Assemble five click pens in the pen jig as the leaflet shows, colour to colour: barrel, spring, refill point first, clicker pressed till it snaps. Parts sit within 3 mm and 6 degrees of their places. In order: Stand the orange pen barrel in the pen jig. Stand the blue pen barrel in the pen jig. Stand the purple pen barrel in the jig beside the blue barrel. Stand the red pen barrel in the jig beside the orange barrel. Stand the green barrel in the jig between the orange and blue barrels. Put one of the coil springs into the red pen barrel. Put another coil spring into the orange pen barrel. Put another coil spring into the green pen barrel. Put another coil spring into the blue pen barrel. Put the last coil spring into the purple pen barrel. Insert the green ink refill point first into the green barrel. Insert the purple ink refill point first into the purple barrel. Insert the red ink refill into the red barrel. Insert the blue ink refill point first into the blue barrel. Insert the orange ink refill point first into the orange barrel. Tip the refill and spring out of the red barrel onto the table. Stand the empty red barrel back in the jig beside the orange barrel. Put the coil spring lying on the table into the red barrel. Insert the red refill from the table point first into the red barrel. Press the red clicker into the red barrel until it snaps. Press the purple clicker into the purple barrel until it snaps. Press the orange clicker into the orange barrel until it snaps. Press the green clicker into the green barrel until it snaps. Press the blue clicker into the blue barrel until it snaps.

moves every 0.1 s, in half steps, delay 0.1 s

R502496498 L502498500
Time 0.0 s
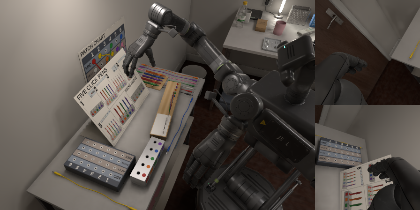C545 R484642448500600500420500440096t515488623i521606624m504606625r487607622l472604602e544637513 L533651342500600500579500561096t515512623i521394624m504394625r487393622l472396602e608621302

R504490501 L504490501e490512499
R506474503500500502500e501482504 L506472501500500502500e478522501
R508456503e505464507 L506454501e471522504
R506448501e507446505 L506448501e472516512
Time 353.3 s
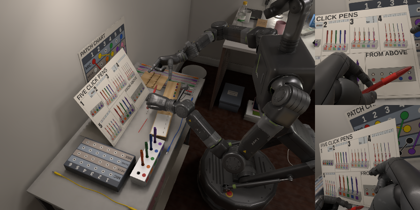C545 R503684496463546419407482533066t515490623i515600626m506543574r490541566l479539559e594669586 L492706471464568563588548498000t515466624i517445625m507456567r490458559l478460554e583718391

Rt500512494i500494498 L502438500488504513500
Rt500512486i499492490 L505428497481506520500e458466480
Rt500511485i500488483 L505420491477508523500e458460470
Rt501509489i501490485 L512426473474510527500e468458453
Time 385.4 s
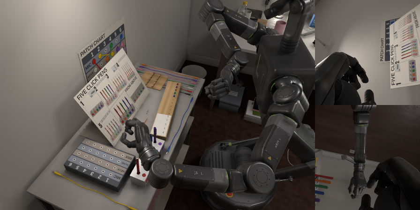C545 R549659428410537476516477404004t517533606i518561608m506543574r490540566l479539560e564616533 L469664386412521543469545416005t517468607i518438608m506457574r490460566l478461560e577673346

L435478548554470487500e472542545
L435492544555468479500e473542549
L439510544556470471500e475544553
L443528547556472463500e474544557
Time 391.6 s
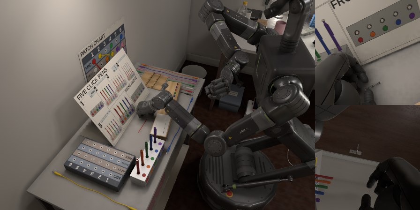C545 R549659428410536476516477404004t517533606i518561608m506543574r490540566l479539560e564616532 L486730469506597522596501472004t517467606i518438608m506457574r490460566l478461560e564705403

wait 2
L502504500t500496501i500505500
L502506500500502498500
Li500505500
Li501505500
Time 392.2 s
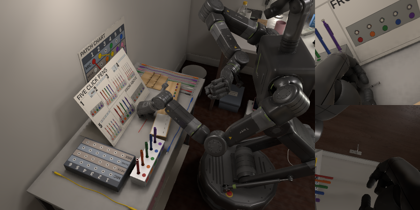C545 R549659428410536476516477404004t517533606i518561608m506543574r490540566l479539560e564616532 L486731469506597522596500471000t518465606i518442608m506457574r490460566l478461560e564705403

hold
Lt500498500i501504500
Li500503500
Lt500498501
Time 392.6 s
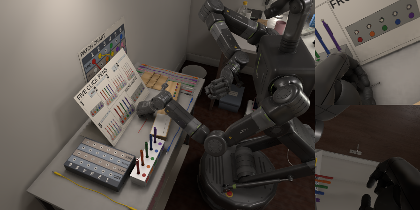C545 R549659429410537476516477404004t517533606i518561608m506543574r490540566l479539560e564616532 L486731469507597522596500471000t518463606i519447607m506457574r490460566l478461560e564705403

Lt500501500i500501500l500500499
Lt500499499i500502499m500500497r500500497l501500497
L502500498
L502490498t500498499i500503499m500500497r500500497l501500497
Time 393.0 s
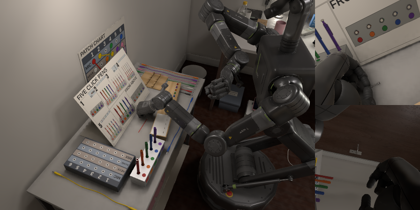C545 R549659429410537476516477404004t517533606i518561608m506543574r490540566l479539560e564616532 L486731469506597522596500471000t518463605i519448607m506457573r490460565l479461559e564705403

L502484498m500500497r500500497l500500498
L502476500t500498500i500502499m500500497l500499498
L504474501498500502500m500500497r500499498
L504470501497502506500
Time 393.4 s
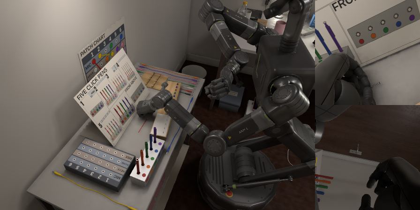C545 R549659428410537476516477404004t517533606i518561608m506543574r490540566l479539560e564616532 L486729469507597522596500471000t518463606i519448608m506456569r490460561l479461555e564704403

L502464500495508509500
L502456498490512515500
L502450484487516520500
L502450468485518524500
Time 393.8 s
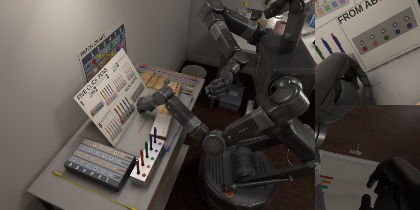C545 R549659428410536476516477404004t517533606i518561608m506543574r490540566l479539560e564616532 L486722468502598518594504467000t518463606i519448608m506456567r490459561l479460555e562703401

L503450450482520526500
L502450442480522528500
L502452438482522528500
L502454440482522528500
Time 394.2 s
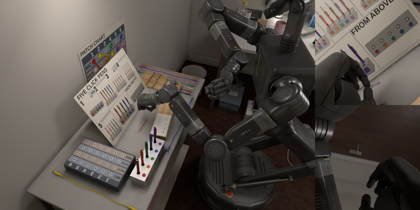C545 R549659428410536476516477404004t517533606i518561608m506543574r490540566l479539560e564616532 L485712459486599507587516453000t518463606i519448608m506456567r490459561l479460555e562700392

L502456440482522528500
L502454438482522528500
L501454436480522528500
L502454438480522528500
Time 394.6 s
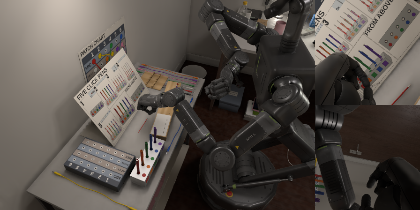C545 R549659428410537476516477404004t517533606i518561608m506543574r490540566l479539560e564616532 L484703446467594498575525438000t518463606i519448608m506456567r490459561l479460555e565697379

L502454438482522528500
L502454438482522528500
L500456437482522528500
L500458437482522528500
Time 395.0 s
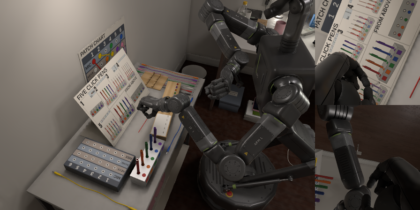C545 R549659428410536476516477404004t517533606i518561608m506543574r490540566l479539560e564616532 L484694433449586493559529424000t518463606i519448608m506456567r490459561l479460555e569692366

L501464434482522528500
L501468432482522528500
L500474427482522528500
L500480427482522528500
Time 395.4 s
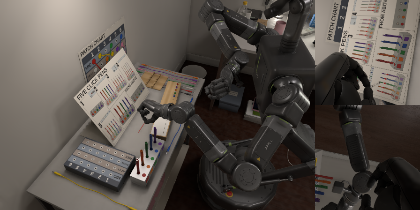C545 R549659428410536476516477404004t517533606i518561608m506543574r490540566l479539560e564616532 L483687420432573492540529413000t518463606i519448608m506456567r490459561l479460555e577685353

L500486425480522528500
L500488423480522530500
L499490421482522530500
L499490421482522528500
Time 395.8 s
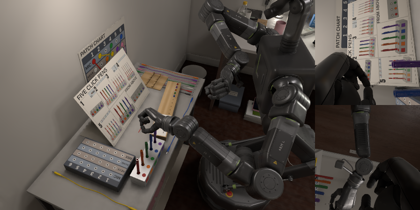C545 R549659428410536476516477404004t517533606i518561608m506543574r490540566l479539560e564616532 L482684407420560495524524406000t518463606i519448608m506456567r490459561l479460555e587676341

L497488421482522528500
L497486421480522530500
L496486423480522530500
L498488427482522528500
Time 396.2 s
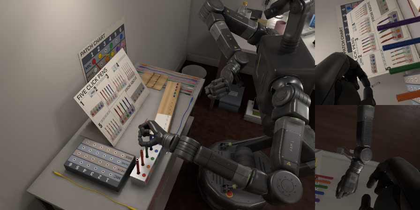C545 R549659428410536476516477404004t517533606i518561608m506543574r490540566l479539560e564616533 L481681389409540502503513401000t518463606i519448608m506456567r490459561l479460555e595671336

L499496435485520524500
L499504447487516520500e503530510
L500516470490510513500i501503499
L500522488495504507500
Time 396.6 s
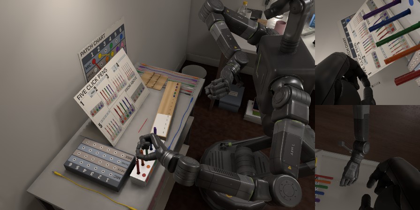C545 R549659428410537476516477404004t517533606i518561608m506543574r490540566l479539560e564616533 L480680375404525511489502401000t518463606i519448608m506456567r490459561l479460555e597678337

L500516498
Lm500500501
hold
hold
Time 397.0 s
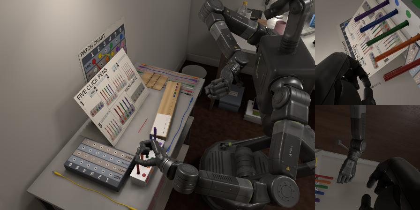C545 R549659428410536476516477404004t517533606i518561608m506543574r490540566l479539560e564616533 L480683374403522513487500401000t518463606i520448608m506457568r490459561l479460555e597681339

L503498505499500496500
L503500505497500494500
L503500505497500492500
L503502505
L504500503499500496500
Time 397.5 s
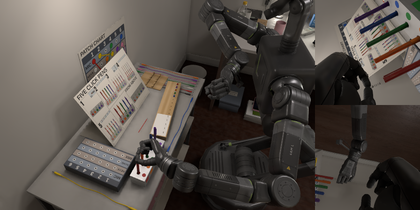C545 R549659428410536476516477404004t517533606i518561608m506543574r490540566l479539560e564616533 L480684374404526512487499401000t518463606i520448608m506456568r490459561l479460555e597679338

hold
hold
hold
L502496502504500503500
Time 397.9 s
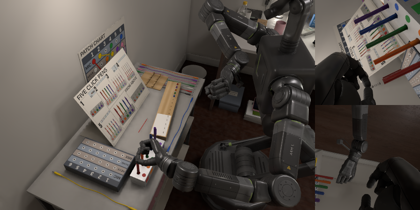C545 R549659428410537476516477404004t517533606i518561608m506543574r490540566l479539560e564616533 L480684374405528512487499401000t518463606i520448608m506456568r490459561l479460555e597679338

L502496502505500505500
L502498500505500507500
L504498501505500507500
L504504503
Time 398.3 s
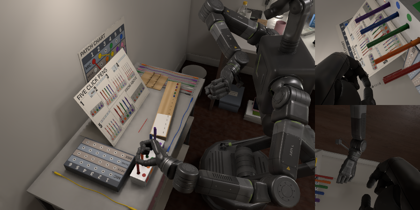C545 R549659428410537476516477404004t517533606i518561608m506543574r490540566l479539560e564616533 L480684374404525513487501401000t518463606i520448608m506456568r490459561l479460555e597680338

L502510502
L502516502
L502518502
L502512502
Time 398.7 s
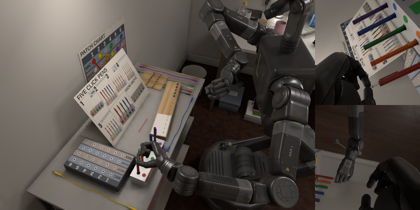C545 R549659428410537476516477404004t517533606i518561608m506543574r490540566l479539560e564616533 L480687374404523513487503401000t518463606i520448608m506456568r490459561l479460555e598683339

hold
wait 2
L502500502t500499499i500501499
L502502502t500501500i500501500
Li500499500
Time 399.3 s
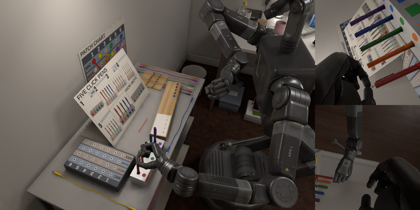C545 R549659428410536476516477404004t517533606i518561608m506543574r490540566l479539560e564616533 L480688374404523513487503401000t518463606i520448608m506456568r490459561l479460555e598684340

Lt500502500i500498500
Lt500503500i500496500
Lt500506500i499491500m500500503r500500502l500500502
Lt500504500m500500504r500500504l500501503
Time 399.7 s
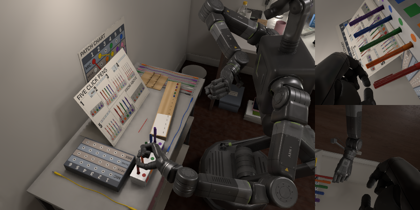C545 R549659428410537476516477404004t517533606i518561608m506543574r490540566l479539560e564616533 L480689374404523513487502401000t518464606i520447608m506456568r490459561l479460555e598685340

L502494502t500501500i499495500m500500504r500500504
L501480504500498498500i499498500m500500503l500501502e501482492
L501464510503496496500r500500502l500500502
L500464526505490491500
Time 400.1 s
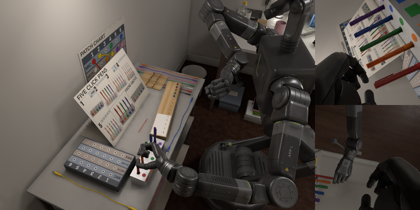C545 R549659428410537476516477404004t517533606i518561608m506543574r490540566l479539560e564616533 L480688374404523513487503401005t518468606i519439608m506457573r490459565l478461558e598684340

L500478544510484483500
L498484558515478480500
L497484564517476478500
L500484563515476478500
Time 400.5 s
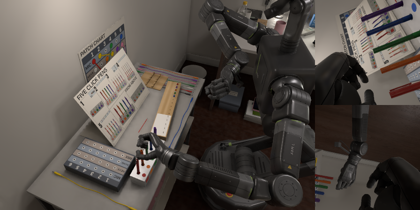C545 R549659428410537476516477404004t517533606i518561608m506543574r490540566l479539560e564616533 L480683380405531507496508400005t518468606i518438608m506457574r490459566l478461559e597676337

L500486557515478478500
L500486557515478480500
L500486561517478478500e465512517
L498488562517476478500e457536531
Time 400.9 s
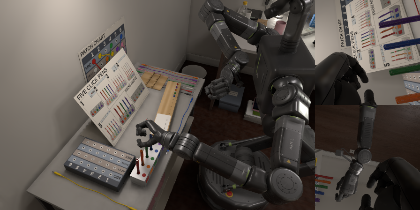C545 R549659428410536476516477404004t517533606i518561608m506543574r490540566l479539560e564616532 L479682392412547495516519403005t518468606i518438608m506457574r490459566l478461559e593668336

L496492562517474476500
L496496560517472476500
L496504558518472474500
L496512558518472474500
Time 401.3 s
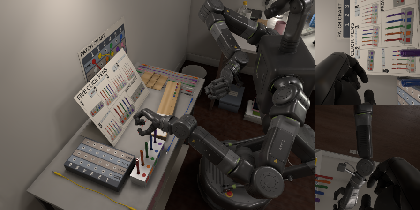C545 R549659428410537476516477404004t517533606i518561608m506543574r490540566l479539560e564616532 L479681404422561487535525410005t518468606i518438608m506457574r490459566l478461559e583675343

L496520556517472476500
L496526556517474476500
L496530556518474474500
L497528554518474474500
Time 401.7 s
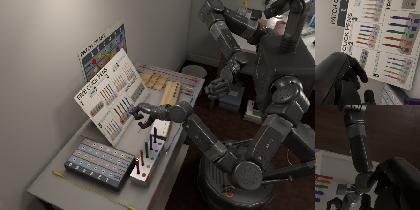C545 R549659428410537476516477404004t517533606i518561608m506543574r490540566l479539560e564616532 L478686415437576482556528422005t518468606i518438608m506457574r490459566l478461559e573683354

L497530554517474476500
L495530554517474476500
L495530552515474476500
L495532550516474474500
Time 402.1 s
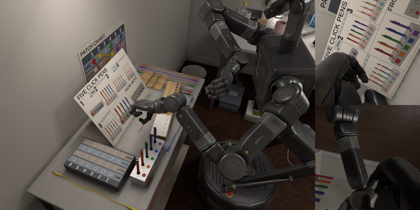C545 R549659428410537476516477404004t517533606i518561608m506543574r490540566l479539560e564616532 L477693425455587482573525437005t518468606i518438608m506457574r490459566l478461559e566688367

L496534544517474476500
L497540534517472476500
L497546524517472476500
L498552516518474474500
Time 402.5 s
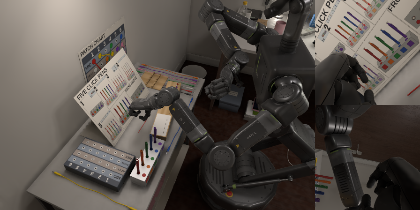C545 R549659428410537476516477404004t517533606i518561608m506543574r490540566l479539560e564616532 L477701434474596487587518454005t518468606i518438608m506457574r490459566l478461559e561691378

L497554506517474476500
L498554502515476478500
L498552500513478480500
L500546500510484485500
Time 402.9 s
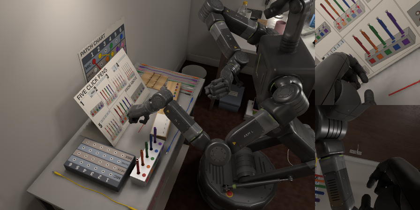C545 R549659428410537476516477404004t517533606i518561608m506543574r490540566l479539560e564616532 L477711436490599494595508470005t518468606i518438608m506457574r490459566l478461559e560694384

L502538500505492491500
L502528500503496496500
L502512500
L502502502
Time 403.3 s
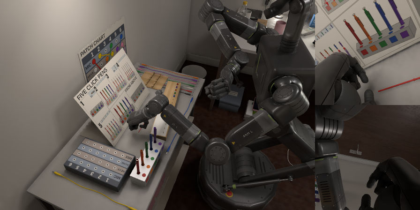C545 R549659428410537476516477404004t517533606i518561608m506543574r490540566l479539560e564616532 L477720436501600500598499480005t518468606i518438608m506457574r490459566l478461559e561696387

hold
hold
L500516500
L500534502500500502500
L500542502
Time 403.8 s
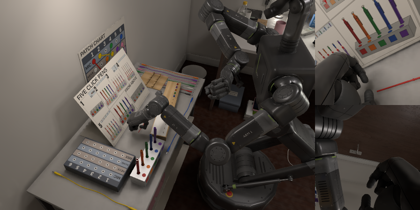C545 R549659428410536476516477404004t517533606i518561608m506543574r490540566l479539560e564616532 L477722436500600500598500480005t518468606i518438608m506457574r490459566l478461559e561697387

L502534502
L502518502
hold
hold
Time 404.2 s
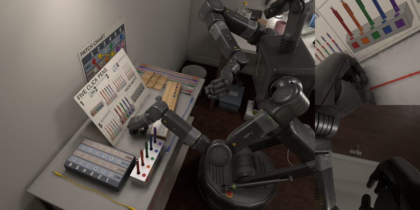C545 R549659428410537476516477404004t517533606i518561608m506543574r490540566l479539560e564616532 L476729436500600500598500480005t518468606i518438608m506457574r490459566l478461559e563700387

hold
L502504500
L502508500
L502508500500502500500
L502502502
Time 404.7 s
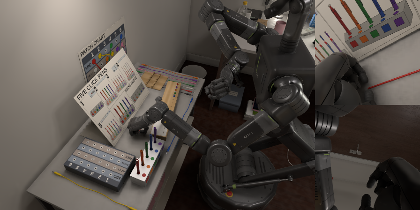C545 R549659428410537476516477404004t517533606i518561608m506543574r490540566l479539560e564616532 L476730436500600500598500480005t518468606i518438608m506457574r490459566l478461559e564700387

hold
hold
L504500503500498500500t500495500i500504500
hold
Li501504500
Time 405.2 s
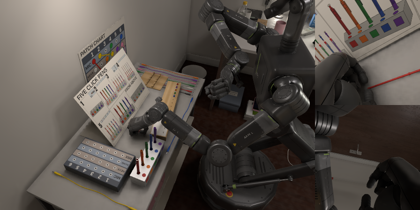C545 R549659428410537476516477404004t517533606i518561608m506543574r490540566l479539560e564616532 L476731436499600500598501480002t518465606i518440607m506457574r490459566l478461559e564700387

L504500503500500498500i501504500
Li501504501
Lt500499500i500504501
Lt500498500i500504500
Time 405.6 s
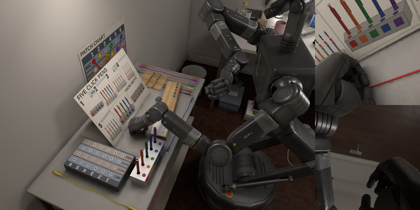C545 R549659428410537476516477404004t517533606i518561608m506543574r490540566l479539560e564616532 L476731436500600501598500480000t518463606i519445607m506457574r490459566l478461559e564700387

Lt500497500
Lt500496500i500502500
Lt500501500i500500501
Lt500499499i500502499r500500499l501500499
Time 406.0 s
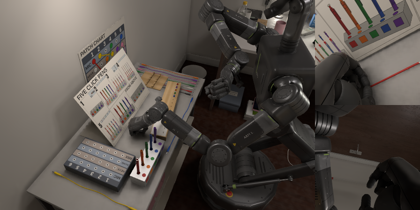C545 R549659428410536476516477404004t517533606i518561608m506543574r490540566l479539560e564616532 L476730436500600501598500480000t518460607i519447608m506457574r490459566l478461559e564700387

L502500500t500497498i500504498m500500497r500500497l501500497
L502494500
R502494502 L504486501m500500497r500500497l500500497
R491482505 L502478500m500500497r500500497
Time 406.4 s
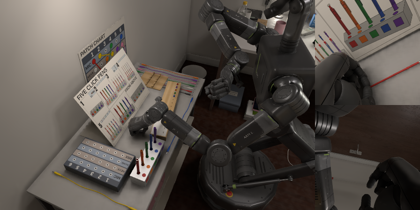C545 R549659428410537476516477404004t517533606i518561608m506543574r490540566l479539560e564616532 L477730436500600500598500480000t518461606i519448608m506457571r490460563l479461557e563700387

R480468511 L502472502i501503498m500500497l500500498
R467452518 L502460502498500502500i500502499m500500497r500500497l500499498
R459440521e530460545 L505452505497502504500t500498499m500499498r499499498
R453428522 L511448512492510511500
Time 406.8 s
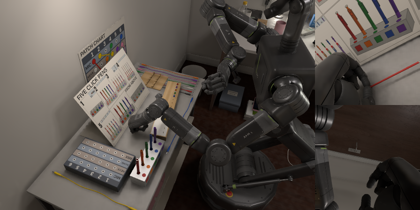C545 R544653430410536476516477404004t517533606i518561608m506543574r490540566l479539560e566613536 L477724436499600500598500480000t518461606i519448608m507456567r490460560l479460554e562699387

R448424523 L518454519487516518500r500499500l500500501
R455430522 L523458523483520524500m500500501r500500501
R461442519 L525462524480522526500
R472458514 L525462524480522528500e505494480
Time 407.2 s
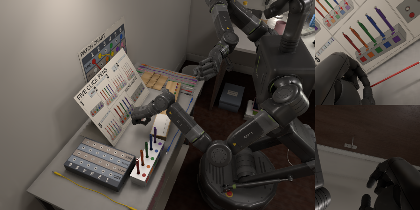C545 R535639435410537476516477404004t517533606i518561608m506543574r490540566l479539560e573605545 L479716439486599492595511469000t518461606i519448608m507456567r490459560l478460555e562698385

R481472509 L525462524480522528500
R491484505 L525462524480524526500
L527464526480524526500
L525464524480522528500
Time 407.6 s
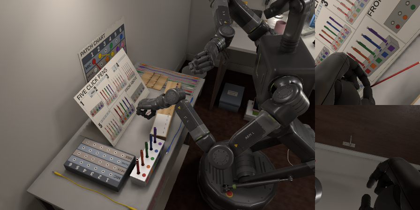C545 R531634436410537476516477404004t517533606i518561608m506543574r490540566l479539560e576602547 L483708443466592482585522452000t518461606i519448608m507456568r490459560l478460555e563697381

L527464524480522528500
L527464524480524528500
L525464524480524528500
L525464522480524528500
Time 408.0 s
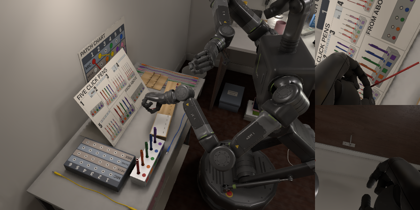C545 R531634436410536476516477404004t517533606i518561608m506543574r490540566l479539560e576602547 L487702447449583478573529438000t518461606i519448608m507456568r490459560l478460555e564696378

L525466522480522528500
L528472520480522528500
L532478520480524528500
L534486517480524526500
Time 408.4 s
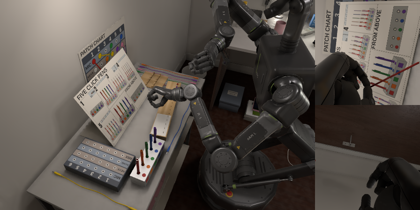C545 R531634436410536476516477404004t517533606i518561608m506543574r490540566l479539560e576602547 L492695452428566477554532422000t518461606i519448608m507456568r490459560l478460555e565695375

L536488515480524526500
L536492515480522528500
L536492515480522528500
L536492515482524528500
